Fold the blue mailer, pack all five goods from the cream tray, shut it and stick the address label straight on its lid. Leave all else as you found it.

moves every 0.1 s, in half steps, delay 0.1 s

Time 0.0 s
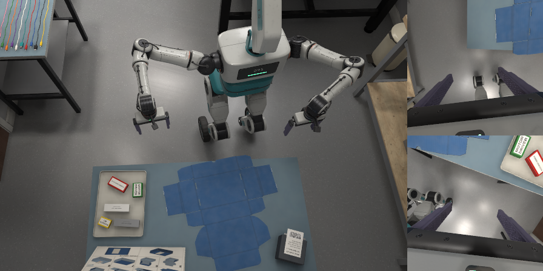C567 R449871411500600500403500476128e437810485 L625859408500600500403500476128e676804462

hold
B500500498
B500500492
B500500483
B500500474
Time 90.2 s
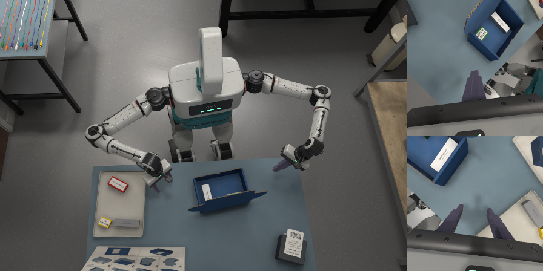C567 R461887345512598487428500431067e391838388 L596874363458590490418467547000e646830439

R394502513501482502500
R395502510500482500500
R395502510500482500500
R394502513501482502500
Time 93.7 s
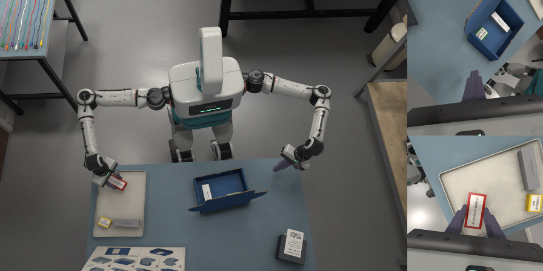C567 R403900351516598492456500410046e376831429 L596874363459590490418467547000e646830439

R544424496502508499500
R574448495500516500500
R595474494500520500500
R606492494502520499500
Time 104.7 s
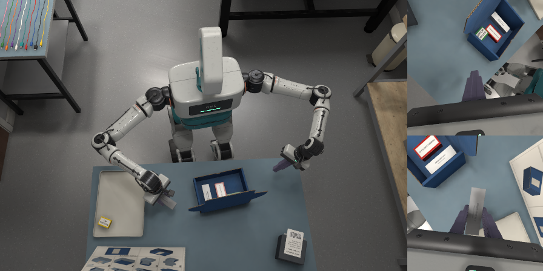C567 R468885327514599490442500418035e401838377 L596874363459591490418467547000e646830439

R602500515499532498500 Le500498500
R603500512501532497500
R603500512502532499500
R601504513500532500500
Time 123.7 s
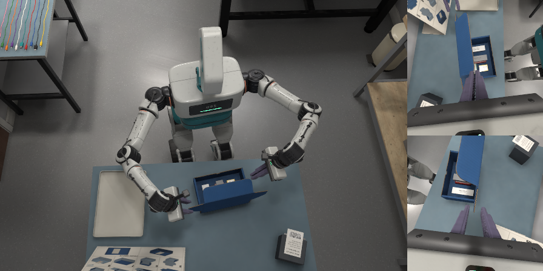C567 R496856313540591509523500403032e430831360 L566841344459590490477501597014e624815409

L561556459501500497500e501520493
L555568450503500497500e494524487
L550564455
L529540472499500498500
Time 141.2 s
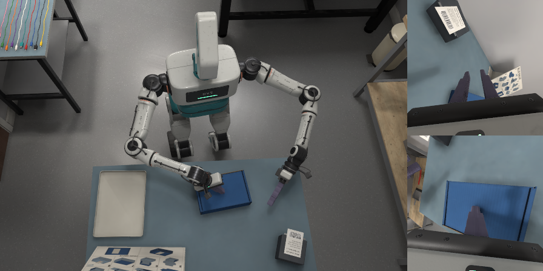C567 R535893339549587493414547481000e435843376 L590876320457545422468411467030e637842446

L599500451487478516500
L598504454487478516500
L594510455487478516500
L572534460492484512500
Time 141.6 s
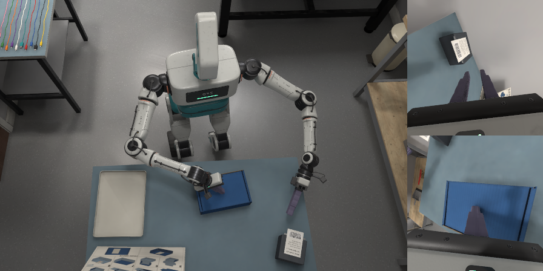C567 R535893339549587493414547482000e435844376 L609876310464534413483406471030e635851443

L544558466496490506500
L516574471496494502500
L499574477
L494548487
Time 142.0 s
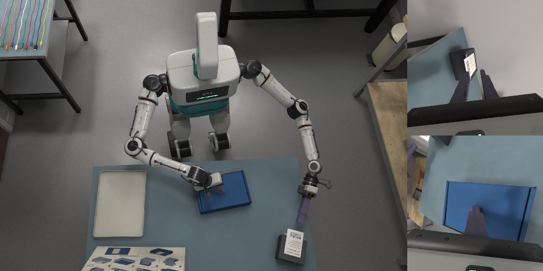C567 R535893339549587493414547482000e435844376 L623887301471526408493403475030e627863437

L498516494
hold
hold
hold
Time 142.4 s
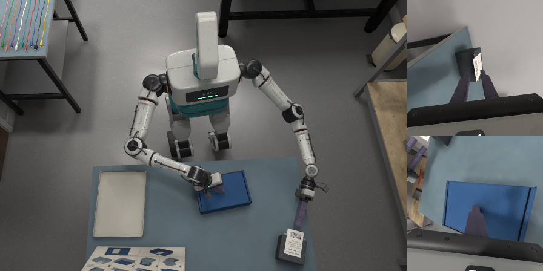C567 R535893339549587493414547481000e435844376 L622894300471525408493403475030e623866434

hold
L502500499
hold
hold
hold
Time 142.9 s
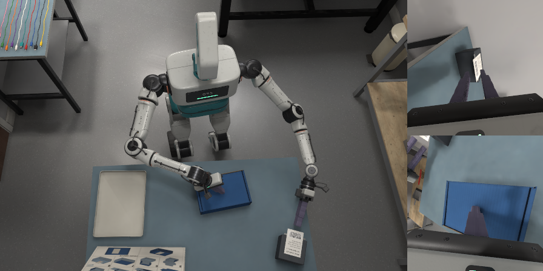C567 R535893339549587493414547481000e435844376 L622893300472526408493403475030e623866434

R498466496498500501530 L495504474
R497432493494498502500 L490506452
R492428486485492506500 L486504456
R488442481474488511500e501456497 L491502469500498500470
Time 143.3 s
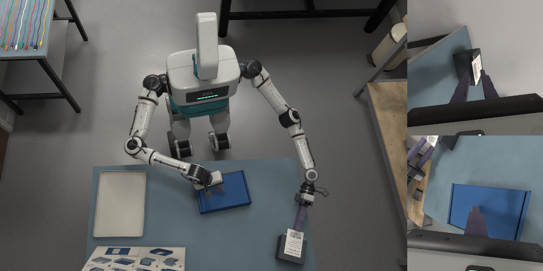C567 R534884338548587491413545479000e435840375 L621894293471525408493403475030e618865427

R489446479469484513500e498458501 L497500484
R485448476469484513500e503460501 L498498494
R485450476471484513500e499464503 Le504494498
R487448475471484513500
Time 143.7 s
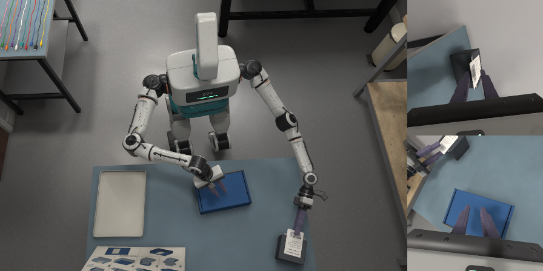C567 R531872333541588476413530460030e435831375 L620894290472526408494403475030e613863422

R487446475469484513500
R487448475469486513500 L501500502
R487446475469486513500 L502482499
R486450478472486512500 L502462499
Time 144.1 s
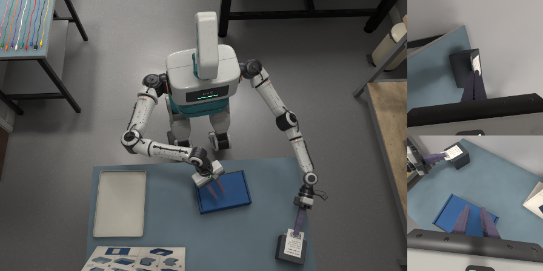C567 R529862328537585462417513446030e435824376 L620894290472525407494403475000e613862422

R492468486483490507500 L501448502
R498490494 L501442502
L500434500
L498432501
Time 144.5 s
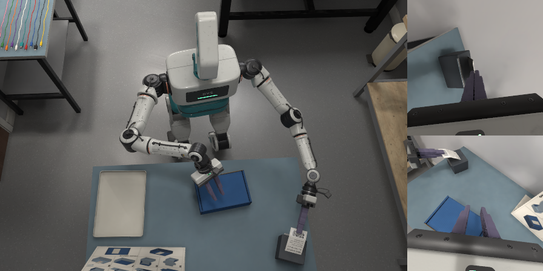C567 R527854325535581454420500439030e434821377 L620882290472526407494403475000e618858425

L498454501
hold
hold
hold
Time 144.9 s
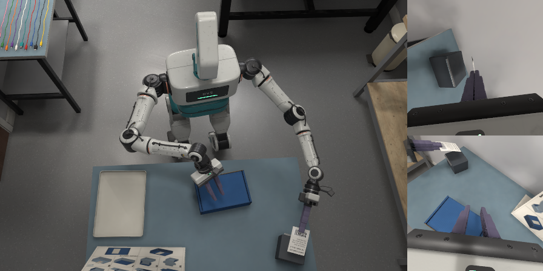C567 R527855325535581454420500440030e434821377 L620874290472526408493403475000e621854426

hold
hold
hold
R501500502
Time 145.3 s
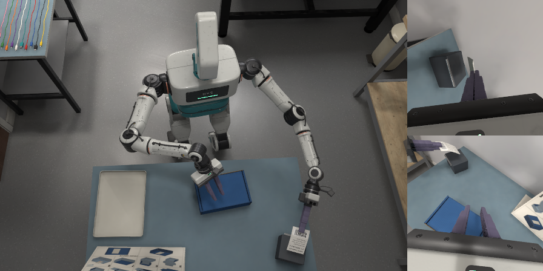C567 R527855325535581454420500440030e434821377 L620874290472525407494403475000e621854426

hold
hold
hold
B496500500
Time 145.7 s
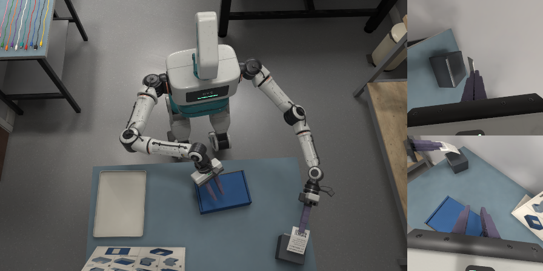C567 R527855325535581454420500440030e434821377 L620874290472525407494403475000e621854426

B483500500
B468500500
R501494506497500499500 L500492504500500500500 B460500500
B464500500
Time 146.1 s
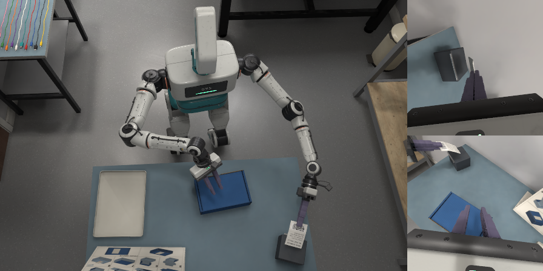C567 R526855332535581454420500440030e433821384 L618874297472526408494403475000e619854433

R498502496 B477500500
hold
R500504496
hold
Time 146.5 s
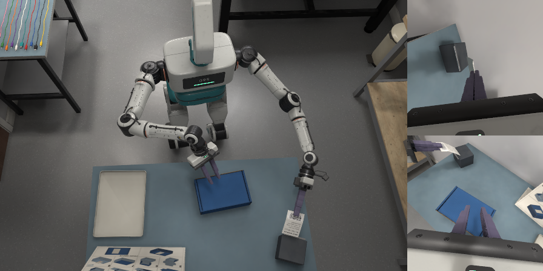C567 R523854343536581453420500440030e430821394 L616874308472526408494403475000e617854443

hold
hold
hold
hold
R505500472 L464498502510496498500
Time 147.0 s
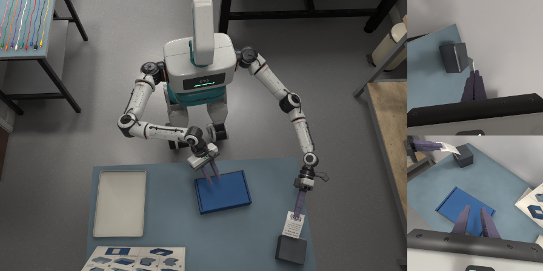C567 R523855342536581453420500440030e430821394 L616874307472526408494403475000e617854442

R511500445 L427498507519492494500
R512500436 L413502511523492492500
R511498439 L417504514524492494500
R511500445 L422502516523492497500e486398482
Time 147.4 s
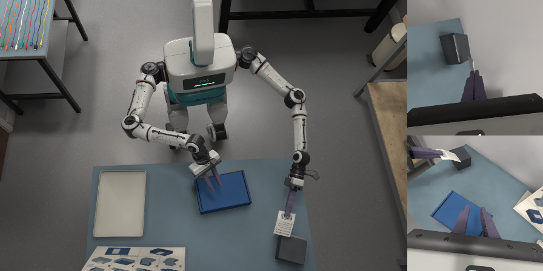C567 R525855333536581453420500440030e435821393 L603873308477537410491407464000e621843444

R506500467 L426504521519492498500e480414484
L430504525516490497500e483446490
L426504530514490498500e485470491
L417502535513488499500
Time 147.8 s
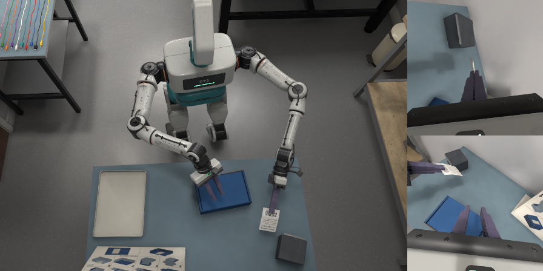C567 R527855325536581454420500439030e440822392 L588874312483548414491413452000e618825441

L410500543511488500500
L410500549509486501500
R502500499 L414500554504486500500
L416502558498486501500e487524484
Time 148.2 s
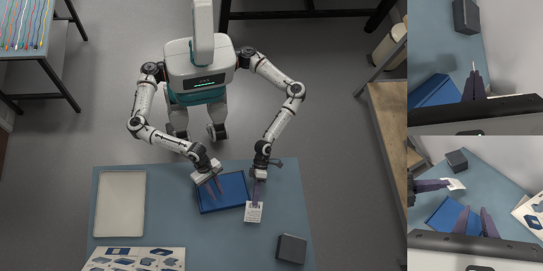C567 R527855325536581453420500440030e440822392 L567874322492556418496417444000e614822438

L421502560494484501500e484556478
L425502563487482499500e478578475
L427502559480484498500e465604474
L433500552473484498500e455632480
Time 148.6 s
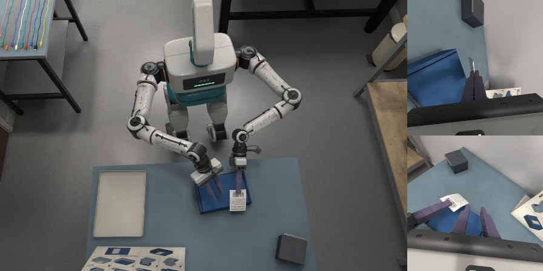C567 R527854325536581453420500440030e440822392 L549874335502552415502415448000e610832434

L445502543469484498500e445632489
L451502538466486497500e438618498
L462502529472490497500e448592505
L480502515e471544504
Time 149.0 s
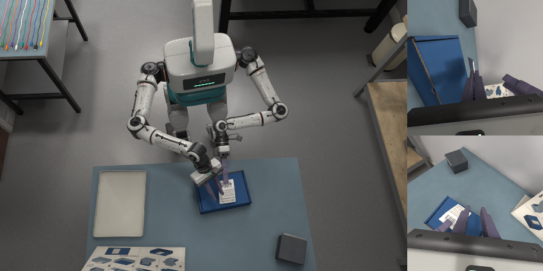C567 R527855325536581453420500440030e440822392 L537874345511535407506406466000e599859431

R500500500
L500502500499500498500
hold
L500502500500500500500
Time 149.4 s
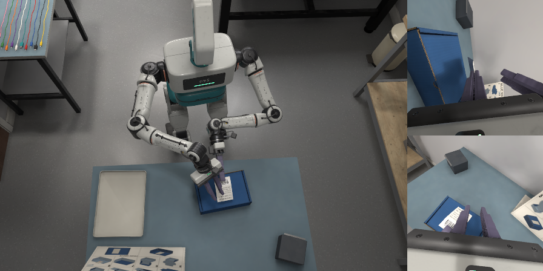C567 R527854325536581453420500440030e440822392 L534874348515526405506403475000e596865432

R510516502 L499514498e496516506
R531550506 L501538497e493546520
R546578511 L500554500e489562531
R549588512 L499554503e490558533
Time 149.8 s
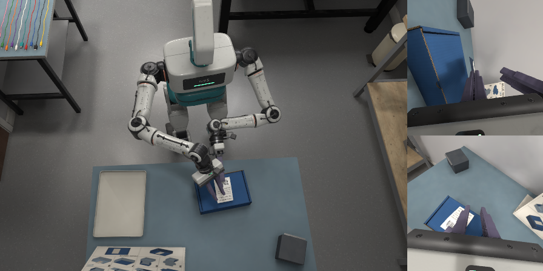C567 R528857326536581453420500440030e442824392 L534876347515526405505403475000e595870434

R540582511 L499546507e489550531
R527574508 L499538507e488546529
R512568503 L498526505e491534524
R504566500 L500512504
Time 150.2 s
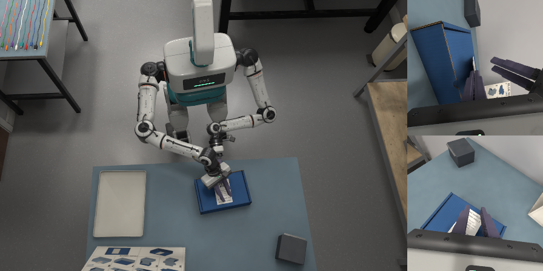C567 R538878328535581453420500440030e447832391 L533888348515526405506403475000e592881440

R500556500
R500538500
R500524500
R500520500
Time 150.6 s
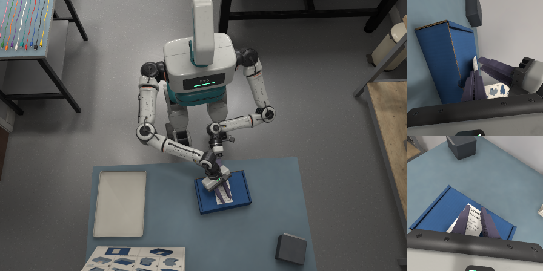C567 R539890328536581453420500440030e447838391 L533890349515526405505403475000e592883442

R500518500
R500510500e502498499
L500498500500500500512
L498494501e495508504
